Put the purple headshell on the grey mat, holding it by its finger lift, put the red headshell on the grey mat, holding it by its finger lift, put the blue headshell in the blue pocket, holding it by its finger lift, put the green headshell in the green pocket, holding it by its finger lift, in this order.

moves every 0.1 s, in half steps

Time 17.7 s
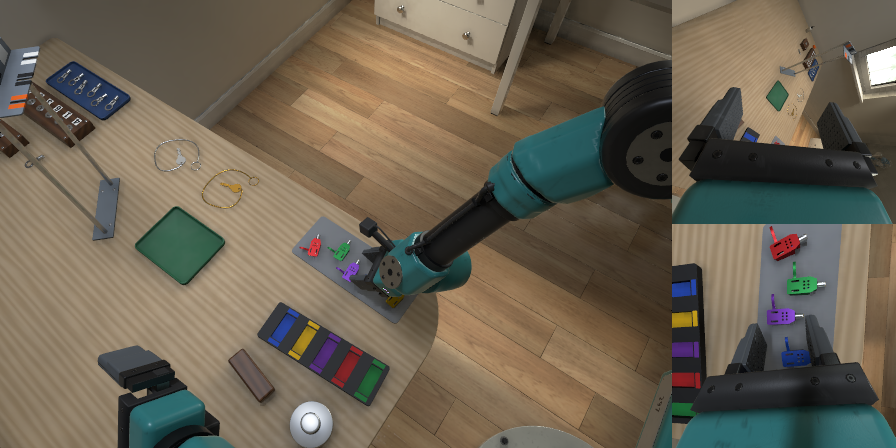C560 R501710343438572530544500590046 L440615269425544549514437577094

R497514500500502500463
R497512500
R498508501
hold
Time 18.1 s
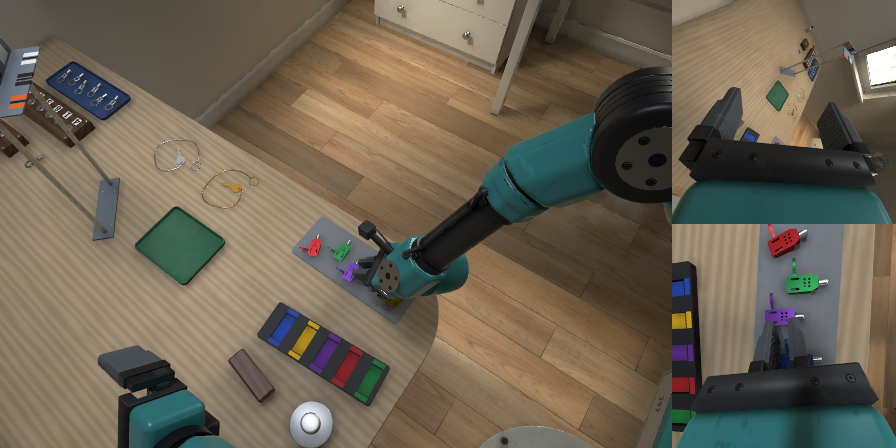C560 R501712344438572530544500590013 L440615269425544549514437577094

hold
R500500500499500498487
hold
hold
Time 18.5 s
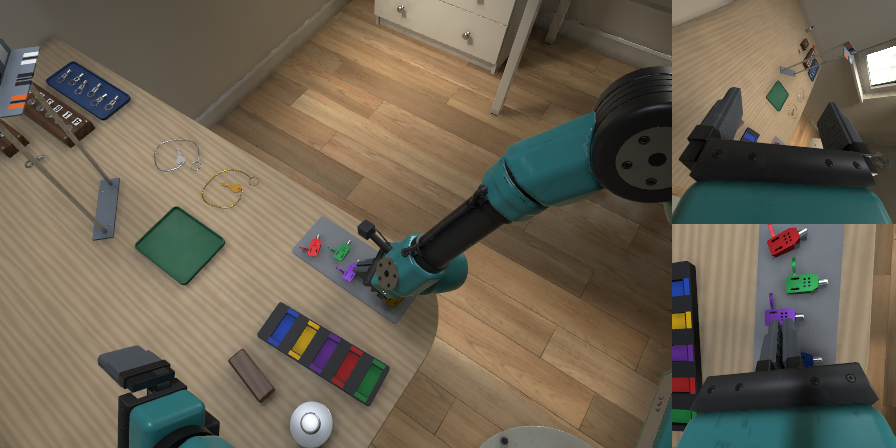C560 R501712344438573530544500590003 L440615269425544549514437577094

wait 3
R502492499
R498482497
R483476491500502500500
R462478481
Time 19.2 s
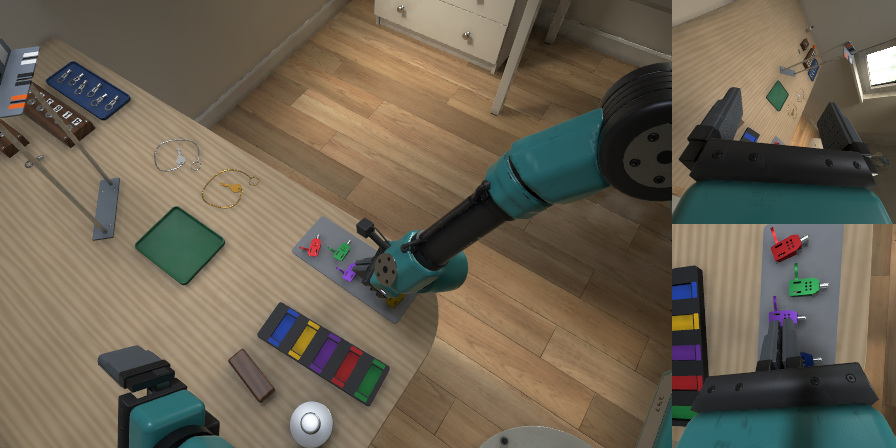C560 R500710343439573530545500590003 L440615269425544549514437577094

R441486470500502500500
R425494462500504500500
R414498455500504500500
R414498455498504501500
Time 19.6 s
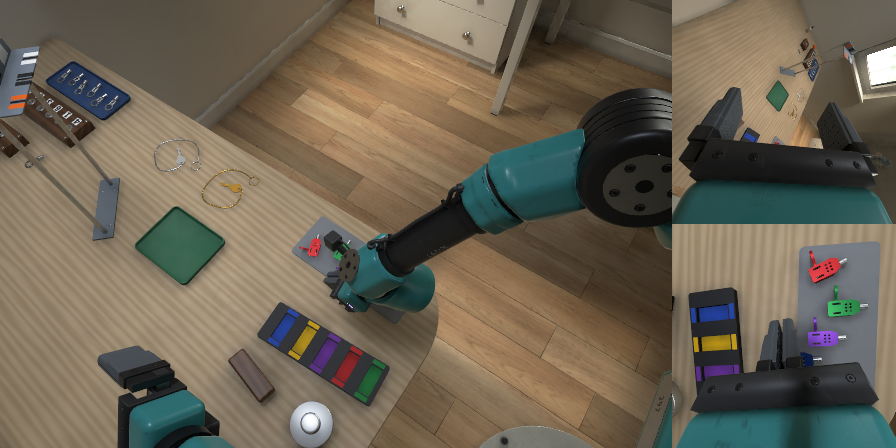C560 R484707335440573533547500588003 L440615269425544549514437577094

R413498453498504501500
R413500453
R414500455500502500500
R418500457500504500500
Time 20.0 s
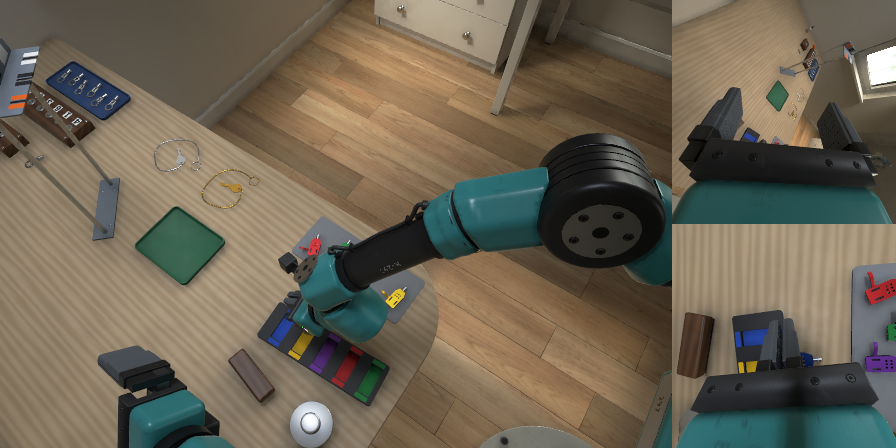C560 R465707325441573534550500587003 L440615269425544549514437577094

R428502462
R445504472
R468506485500502503500
R484510492
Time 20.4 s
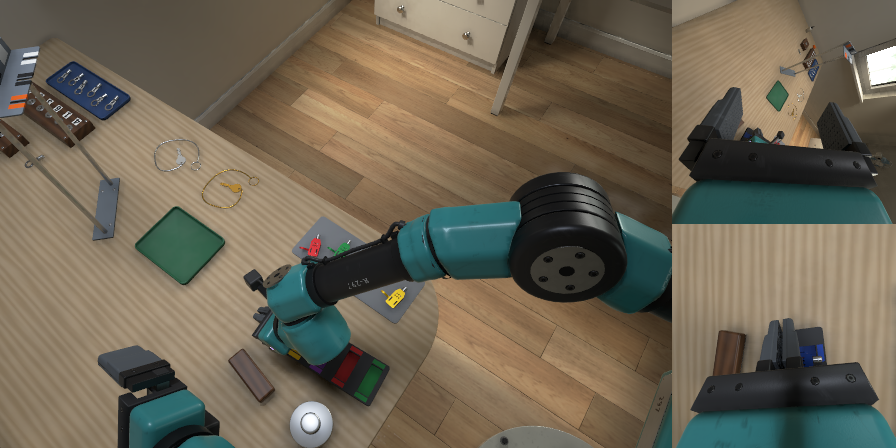C560 R453708318441573535552500586003 L440615269425544549514437577094

R493508498
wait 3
R500500500
hold
hold
R500502500
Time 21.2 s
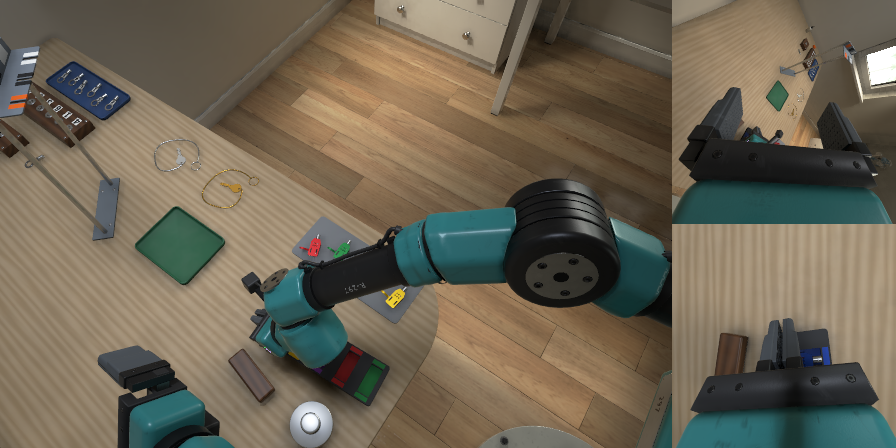C560 R452709318441573535552501586003 L440615269425544549514437577094

R500504500
R500508500
R500512500
R498512501
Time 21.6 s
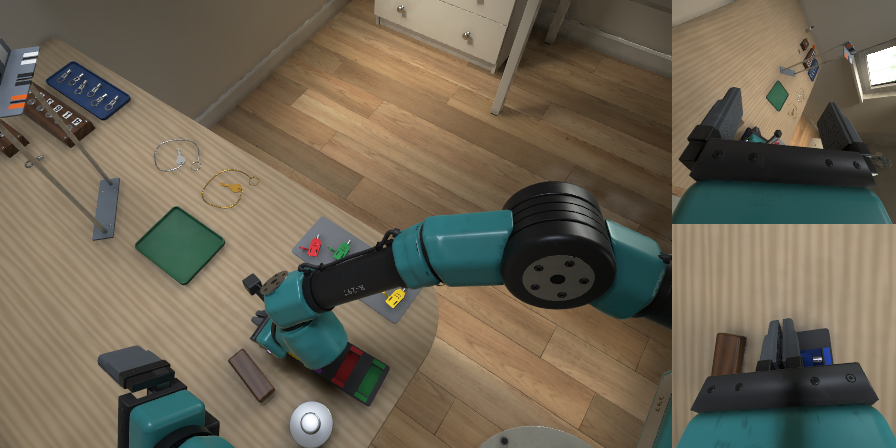C560 R452711318441573535552501586003 L440615269425544549514437577094

hold
R500502500
R502502499502500499510
hold
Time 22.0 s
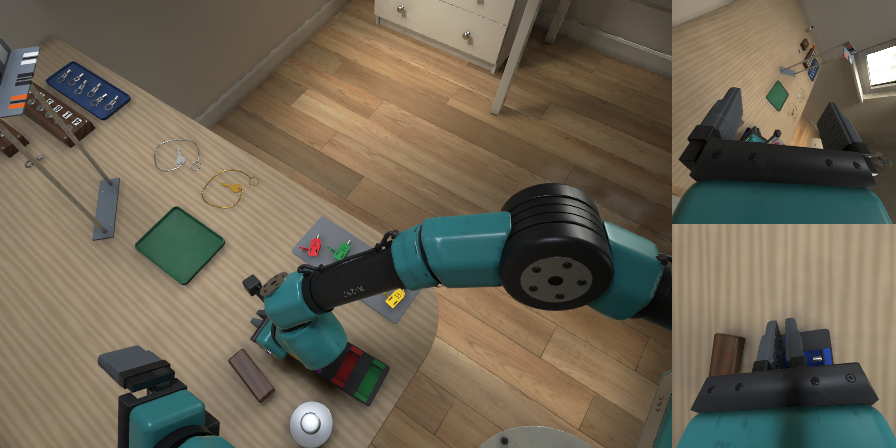C560 R452712318441573535552500586008 L440615269425544549514437577094

hold
hold
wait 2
R500490500
R502480503499500498517
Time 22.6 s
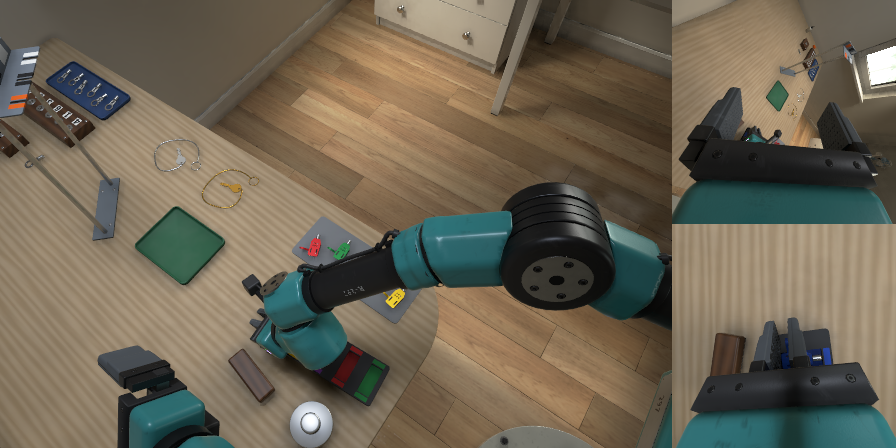C560 R452710318441573536552500586013 L440615269425544549514437577094

R514474522
R529476544500502500540
R545484564498502501534
R559494579499502498500
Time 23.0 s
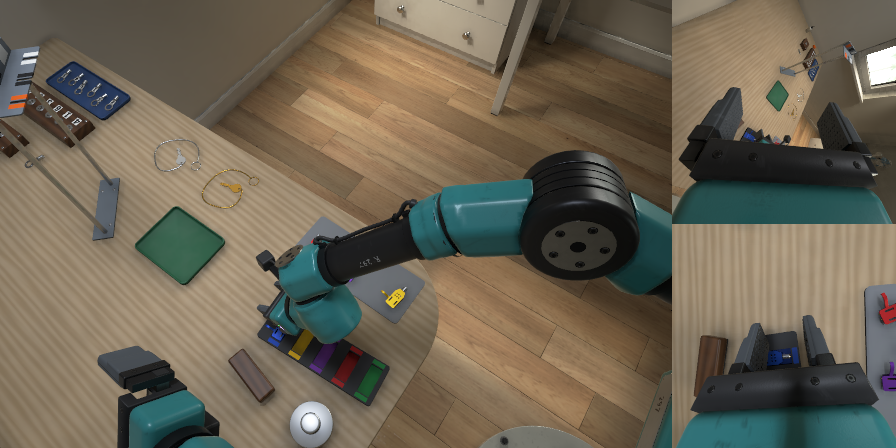C560 R460706329442573535553501585049 L440615269425544549514437577094

R562500586
R562500586499502498500
R562500586
R562502586499502498500
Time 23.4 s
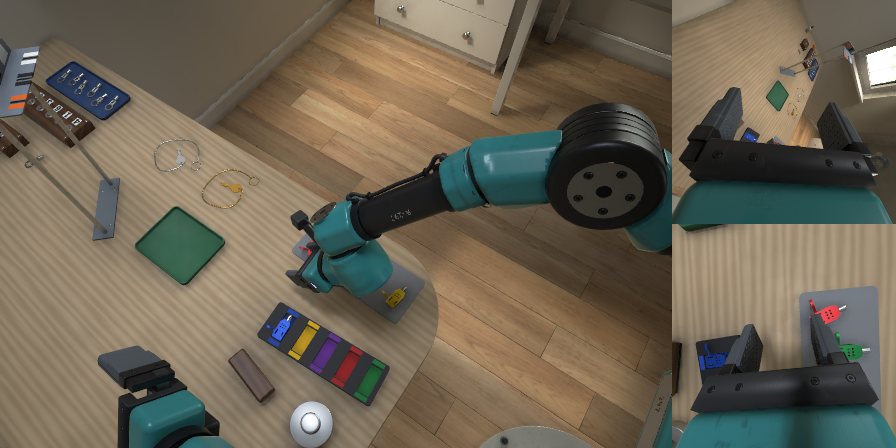C560 R472706345443574536554501584061 L440615269425544549514437577094

R554508572
R543512555500502500500
R528514539
R514512522
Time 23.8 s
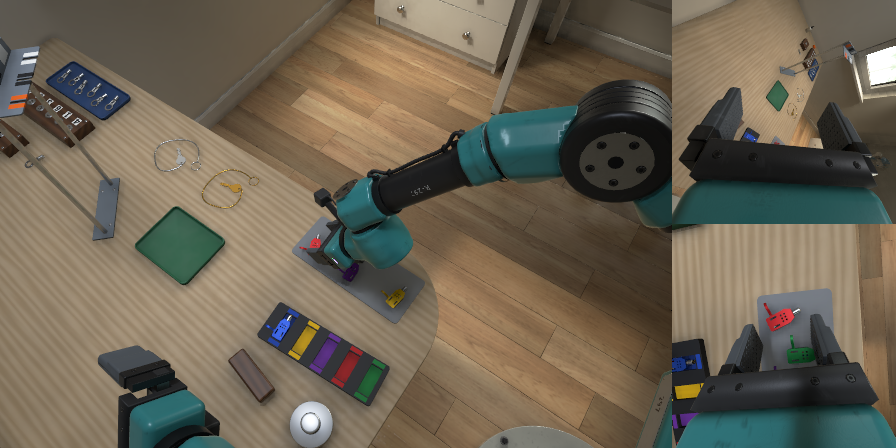C560 R481708358443574536554501584061 L440615269425544549514437577094

R506508508
R502502503
hold
hold
R500500500
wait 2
R500502500500500500460
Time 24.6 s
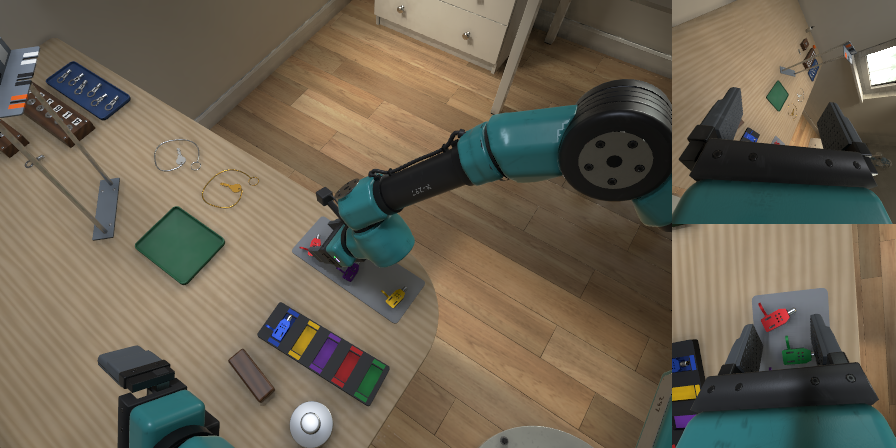C560 R482709359444574536555501584061 L440615269425544549514437577094

R498506501500500500460
R496512501502500499460
R496514501502500499465
R498512501
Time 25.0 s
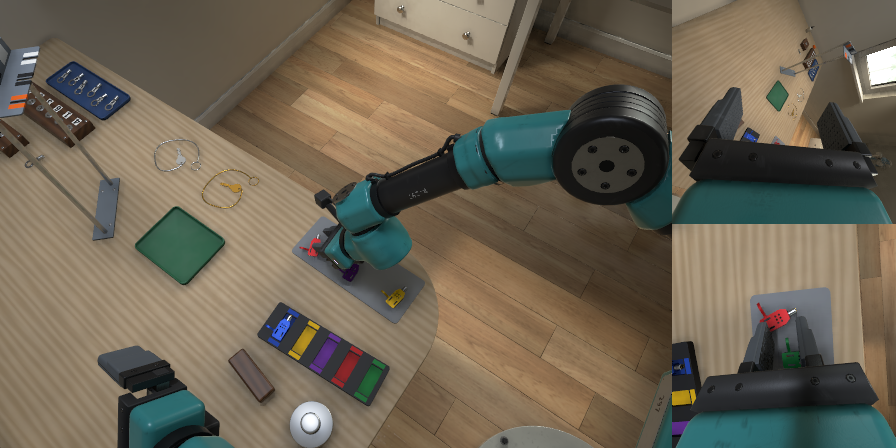C560 R481712360444574537555500584026 L440615269425544549514437577094

R498508501
hold
R500502500
R500500500500502500487
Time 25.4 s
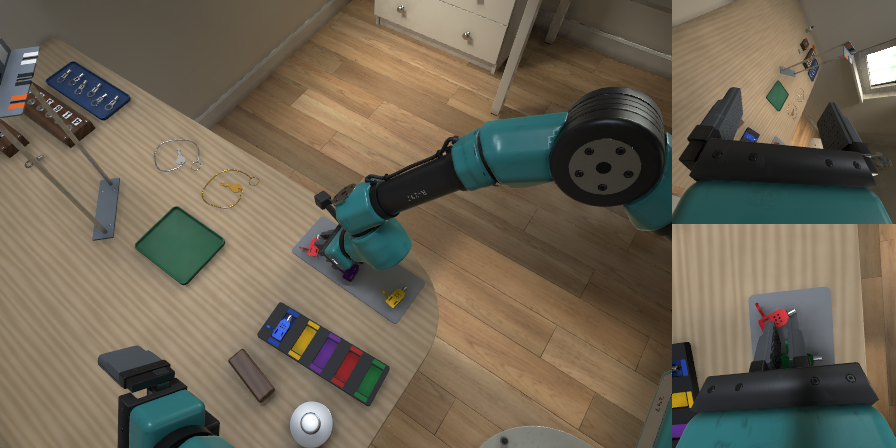C560 R481713360444574537555500584009 L440615269425544549514437577094

R500500500
R500500500500500500500
hold
R500500500
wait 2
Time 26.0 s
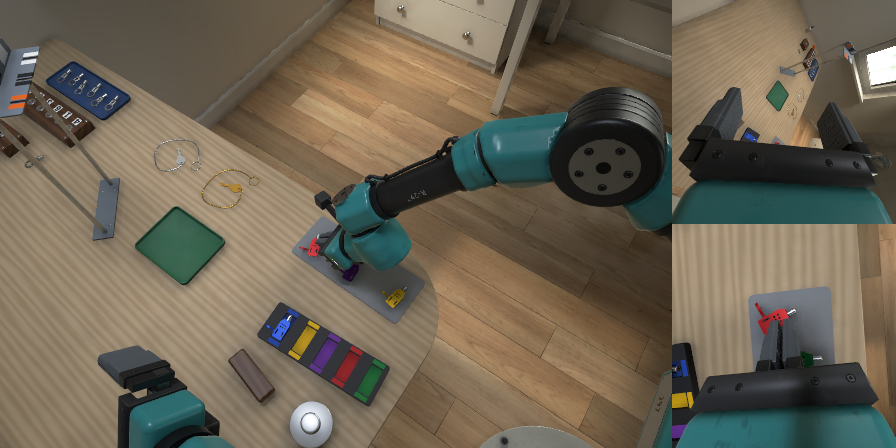C560 R481713360444574537555500583003 L440615269425544549514437577094

R500492500
R500482497
R504476479
R507476457
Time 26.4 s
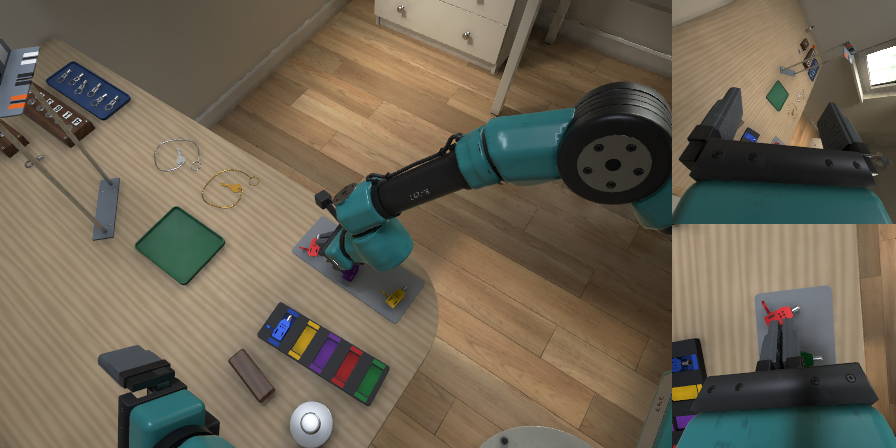C560 R482709356444574537555500584003 L440615269425544549514437577094

R511484433500498500500
R517494414
R518500402
R517500401502500499500
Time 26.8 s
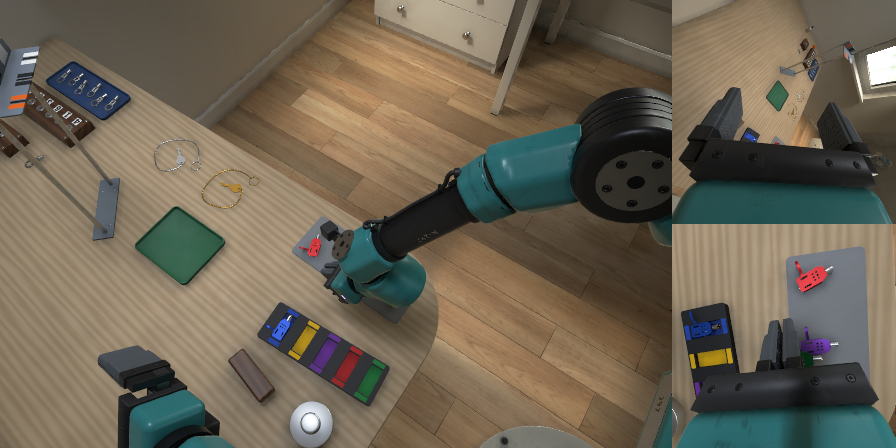C560 R485707338444574536554500584003 L440615269425544549514437577094

R517500401502498499500
R518500400
R518502400
R517502401500498500500
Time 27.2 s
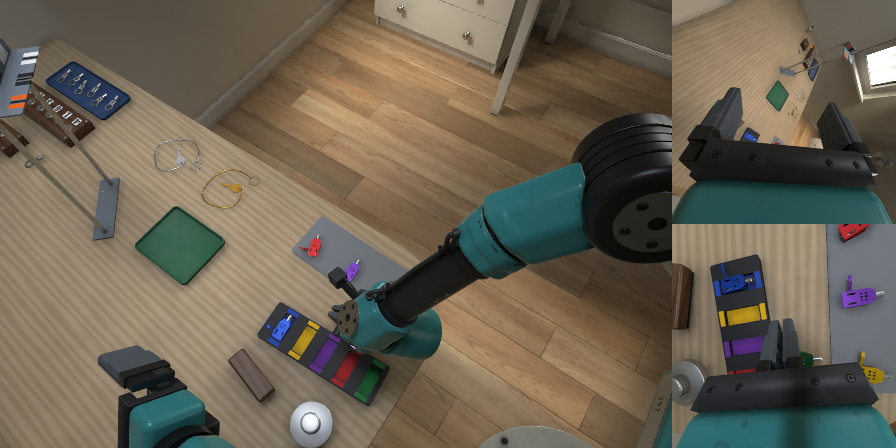C560 R489707319443574536553499585003 L440615269425544549514437577094

R517500401
R516500407
R513504422
R511506439500498497500
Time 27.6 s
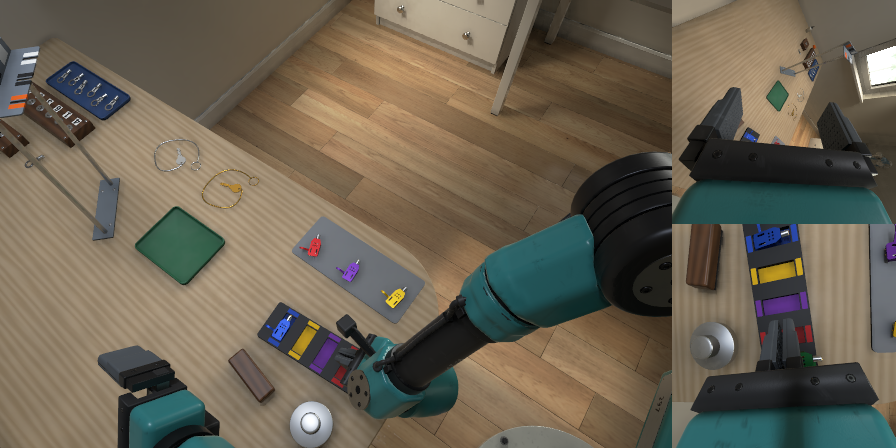C560 R492708297443574536552499585003 L440615269425544549514437577094

R508508461
R504508479
R501506492
R500502497
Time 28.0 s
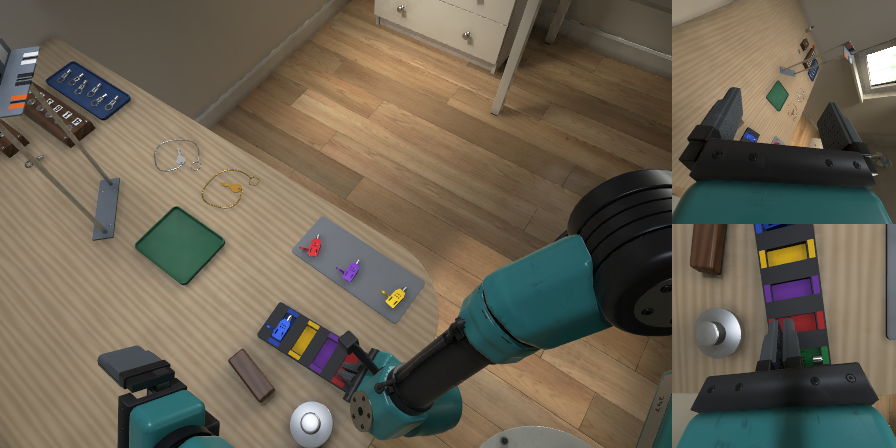C560 R493709293444575536552498585003 L440615269425544549514437577094

hold
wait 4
R500502500
R500506500
R498510501
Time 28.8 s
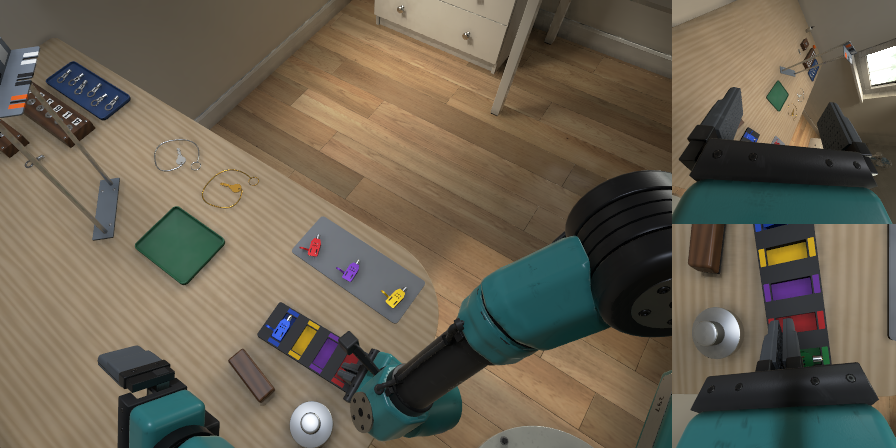C560 R493710293444575536552499585003 L440615269425544549514437577094

R498514501
R499512498
R499508498
R500504500
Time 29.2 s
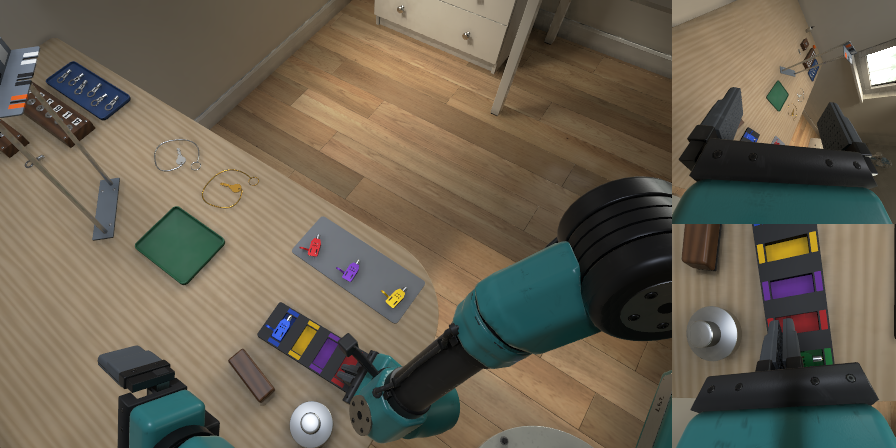C560 R493712293444575536552498585003 L440615269425544549514437577094

R501502502500500500510
R500500500
hold
hold
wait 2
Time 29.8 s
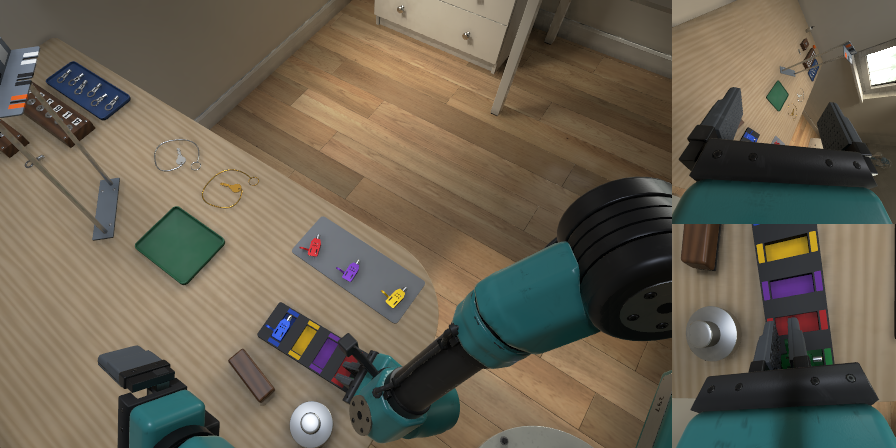C560 R493712293444575536552498585013 L440615269425544549514437577094

R500490500
R503478500498500501517
R511460494
R520444487500500500540
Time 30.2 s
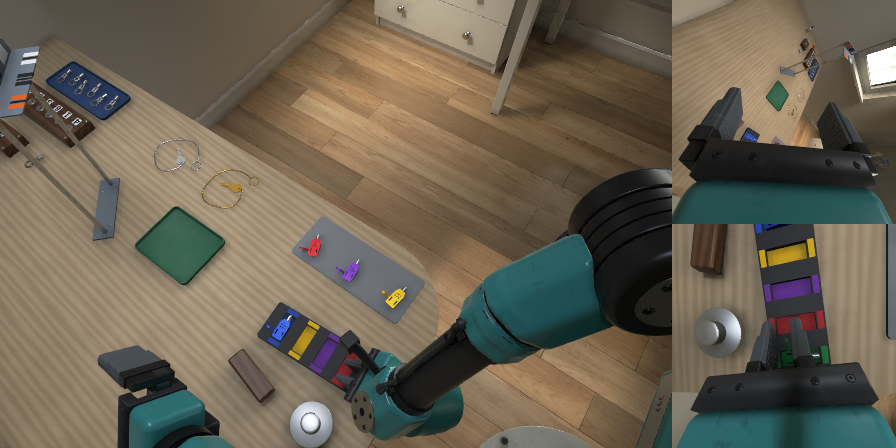C560 R494708293443574535552499585023 L440615269425544549514437577094

R537430476502500499540
R549430469500500500540
R551436468500500500540
R545448473500500500540
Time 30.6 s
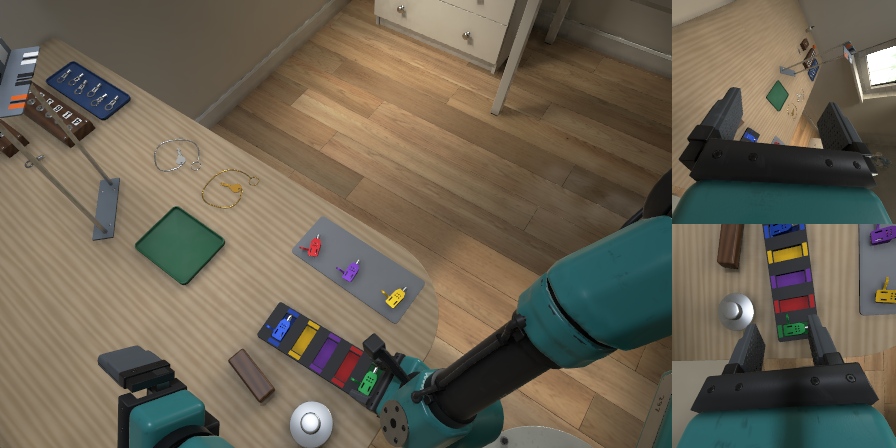C560 R502694287443574535552499586055 L440615269425544549514437577094

R531466481500500500535
R519480488
R506492495
hold
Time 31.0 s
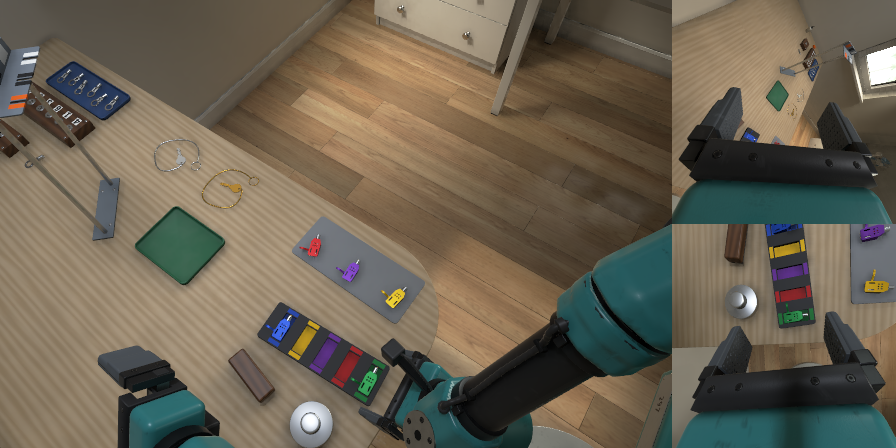C560 R508687284443574535552499586094 L440615269425544549514437577094

R500500500
hold
hold
hold
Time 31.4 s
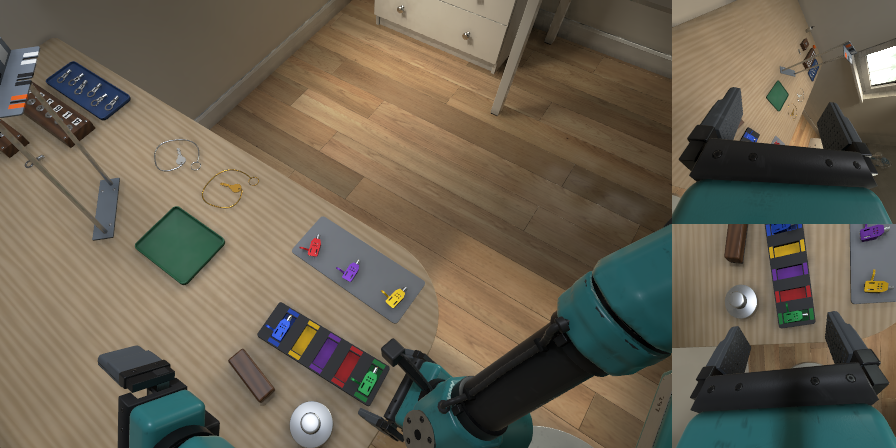C560 R508687284443574535552499586094 L440615269425544549514437577094

hold
hold
hold
hold
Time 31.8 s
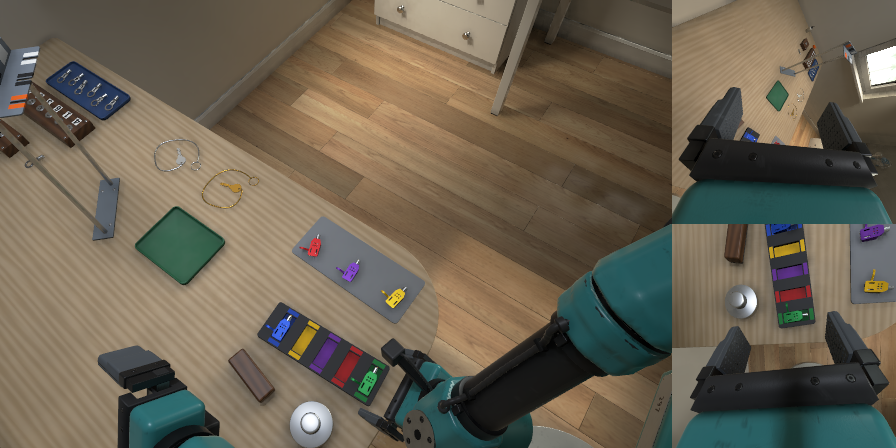C560 R508687284443574535552499586094 L440615269425544549514437577094

done
